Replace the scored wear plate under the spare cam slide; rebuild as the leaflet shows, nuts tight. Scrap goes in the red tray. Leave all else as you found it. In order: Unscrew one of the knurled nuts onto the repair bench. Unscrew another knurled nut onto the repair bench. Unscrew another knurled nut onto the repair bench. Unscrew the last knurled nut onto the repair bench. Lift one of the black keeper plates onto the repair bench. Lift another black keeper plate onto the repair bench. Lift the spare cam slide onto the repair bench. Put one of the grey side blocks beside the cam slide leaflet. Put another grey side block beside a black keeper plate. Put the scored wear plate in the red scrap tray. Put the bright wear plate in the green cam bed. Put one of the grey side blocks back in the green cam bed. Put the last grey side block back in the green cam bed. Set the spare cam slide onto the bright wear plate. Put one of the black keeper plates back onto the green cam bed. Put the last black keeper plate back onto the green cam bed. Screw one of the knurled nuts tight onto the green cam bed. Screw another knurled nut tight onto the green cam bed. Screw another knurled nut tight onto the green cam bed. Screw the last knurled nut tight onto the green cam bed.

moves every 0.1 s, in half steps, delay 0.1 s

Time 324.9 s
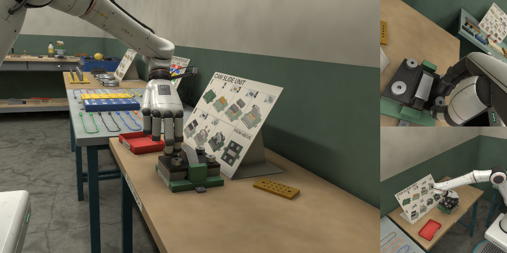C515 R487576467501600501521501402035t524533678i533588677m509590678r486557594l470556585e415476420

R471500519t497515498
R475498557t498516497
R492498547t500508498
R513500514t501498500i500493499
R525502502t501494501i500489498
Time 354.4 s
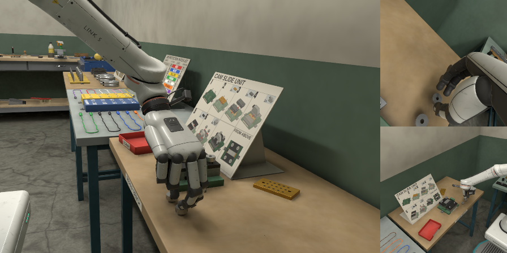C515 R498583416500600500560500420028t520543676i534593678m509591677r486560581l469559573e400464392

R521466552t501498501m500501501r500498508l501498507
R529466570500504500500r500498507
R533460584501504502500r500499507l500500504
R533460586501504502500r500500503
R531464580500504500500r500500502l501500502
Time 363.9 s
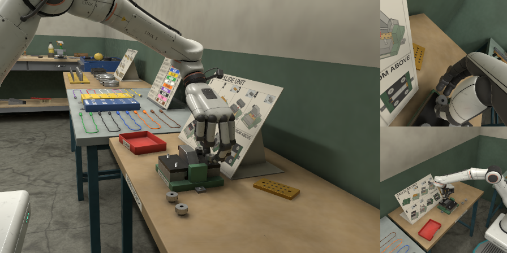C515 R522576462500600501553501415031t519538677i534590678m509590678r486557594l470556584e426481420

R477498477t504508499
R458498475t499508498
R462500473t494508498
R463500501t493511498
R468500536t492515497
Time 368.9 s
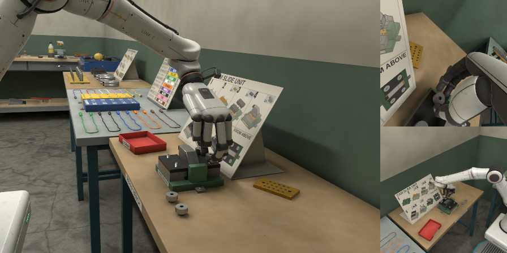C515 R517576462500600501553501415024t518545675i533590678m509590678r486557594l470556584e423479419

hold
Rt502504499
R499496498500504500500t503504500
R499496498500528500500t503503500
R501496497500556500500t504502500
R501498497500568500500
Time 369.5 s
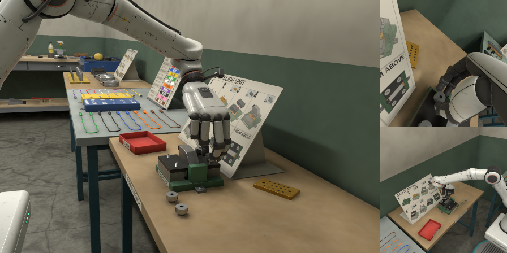C515 R517575462500600501534501406023t519546676i533590678m509590678r486557594l470556584e428484422

R501500497500564500500t504501500
R499500498501540502500
Rt503501500
Rt502500500
Rt501500500
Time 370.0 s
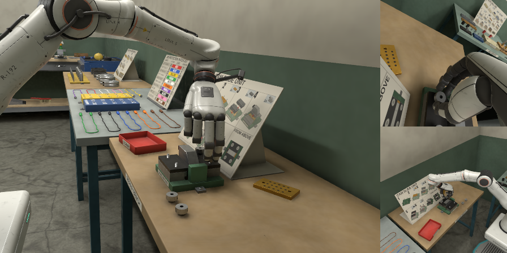C515 R517576462501600501504501400024t523545676i533590678m509590678r486557594l470556584e434491427

Rt499500500i500498500m500497500
Rt498500500i500496500m500495500
Ri500496500m500495500
Rt499500500i500496500m500499500
Ri500501500m500499500
Rt500508498i499498499m500496498r500500498l500500499
Rt501515496i499494498m500492497r500500496l501500496
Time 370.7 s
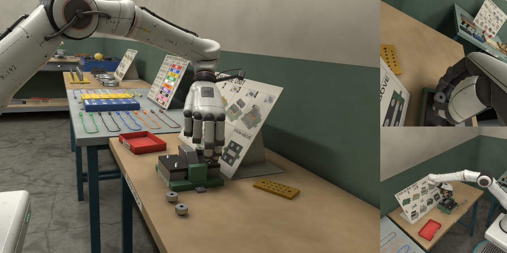C515 R517576462500600501504501400022t522544677i534587678m509587678r486557594l470556584e434491427

Rt501517495i499492497m500491496r500500496
R499498498500494500500i499492498r500500496l501501496
R500498496500462500500t500512496i499494498m499493497r500500496l501501496
R500496496499428498500t500512497r500501496
R498496496501410497500t501513496r500501496l500501497
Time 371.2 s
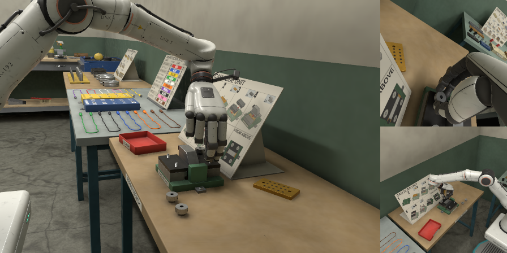C515 R517576462500600500531501405019t522545676i533585677m508585677r486557586l470557578e429485423

R498496496501404497500t501517495i499494498m500492497r500501496l500501497
R498496496501406497500t501519495i499493498m500491497r500501496l500501497
R498498496501408497500r500501496l500501497
R500498496503408497500r499501497
R500498496504408498500t501519494m500491496r499502498l500501498
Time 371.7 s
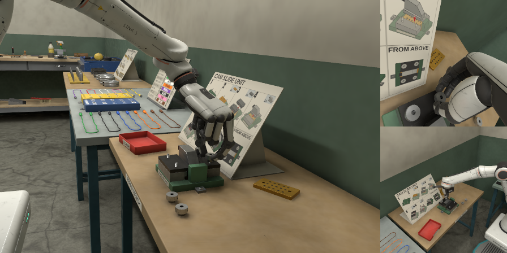C515 R517576462499600500591501458018t522546676i534585677m509585678r486559581l469559573e415472410

R498498496504418498500i499493498l500501499
R498498496503438497500
R499498498504456498500
R499498498502462499500
R501498497502464499500
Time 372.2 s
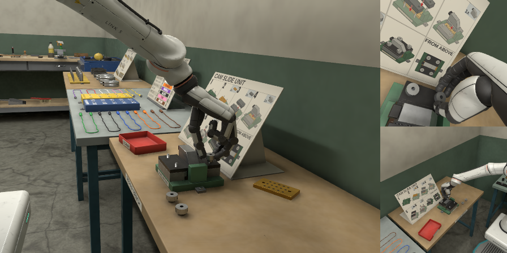C515 R517576462500600499598500522018t522546676i534585677m509586678r486560580l469560572e408467398

R499498498504466498500
R501494497504478498500
R501492497
R500492500
hold
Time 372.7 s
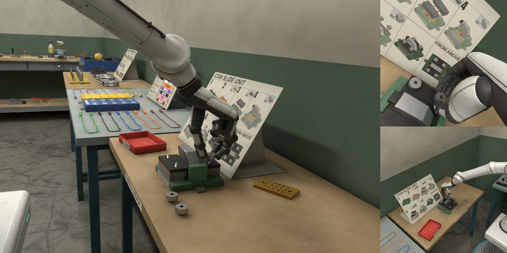C515 R517575462501600500593499538018t522546676i534585678m509586678r486560580l469560572e408466396

Rt502512497i499495499m500493497r500501499
Rt502514496i498494498m499492497
R499494498t502517495i498492497m499490496
R499478498t502519494
R499460498
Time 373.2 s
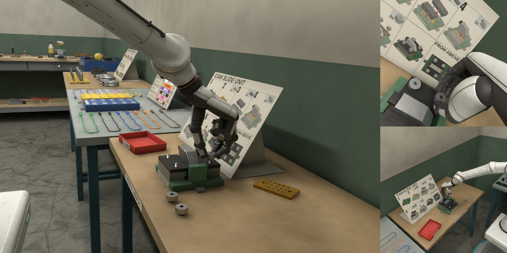C515 R517574462501600501593499538018t522546676i533585677m508585678r486561579l469560572e408466396

R500458496500504500500
R503468492501508502500t501512496i499495498m500493497
R511490484499518503500t501514496i499494498m500492497
R518508477498530501500t501516495i499493498m500491496
R521518473500534500500t502518495i499492498
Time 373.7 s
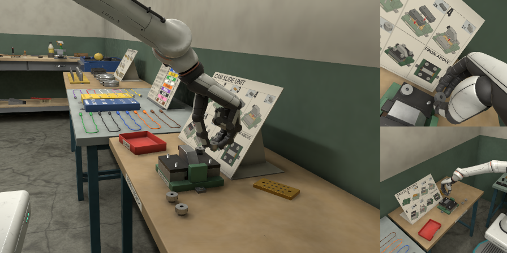C515 R519567460500600501596500528018t522546676i533585677m508586678r486561579l469560572e406466395

R520518471499534498500
R522518471497536499500
R523518472497536499500m500490496
R523516472497536499500
R520518471497536499500
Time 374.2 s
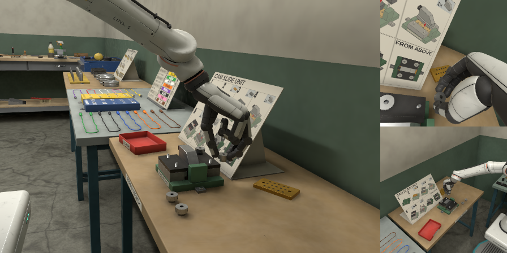C515 R526573452500600501600500491018t523546676i534585678m509586678r486561579l469560572e411468399

R520518471497536499500
R522520471497536499500
R522520471497536499500
R520518471497536499500
R521518473497536499500
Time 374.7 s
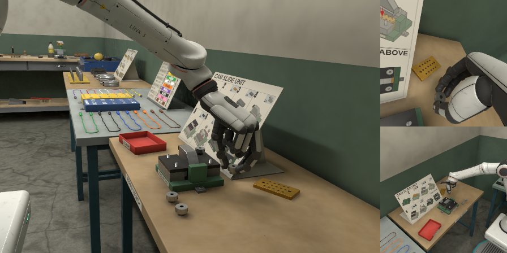C515 R532578445500600501591500459018t523546676i534585678m509586678r486561579l469560572e419472404

R521518473498536501500
R522518471500536500500
R522518471500536500500
R520518471497536499500
R519518474497534499500
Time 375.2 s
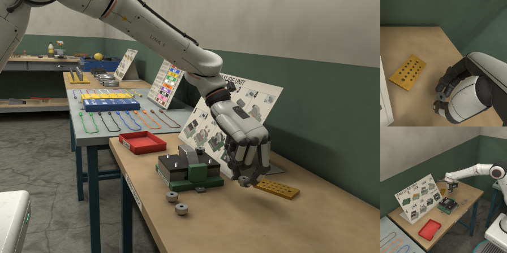C515 R538583438500600500572500430018t523546676i534585678m509586678r486561579l469560572e429478408

R517524479498528501500
R512528484498520501500
R505526491
R500518496
hold
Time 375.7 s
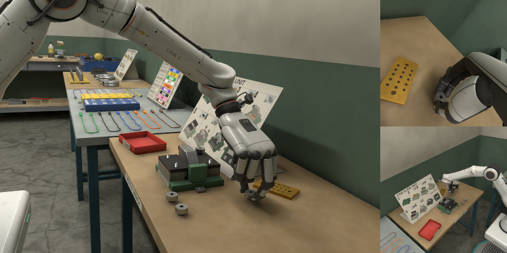C515 R541590434500600500560500420018t523546676i534585678m509586678r486561579l469560572e435483411

hold
hold
Rt500509498i499496499m500495498
Rt499500500i500499500m500499500
Rt500499500i500501500m500501500
